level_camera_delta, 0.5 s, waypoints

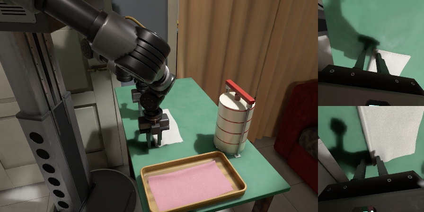R -27 611 675, 0 100 0, 98 0 21, 30. L -74 611 889, 0 100 0, 98 0 22, 29. Base. Camera 625, -1 54 84, 100 1 0

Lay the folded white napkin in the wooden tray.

R502472501500500500501 L502472500500500500501 B500500500
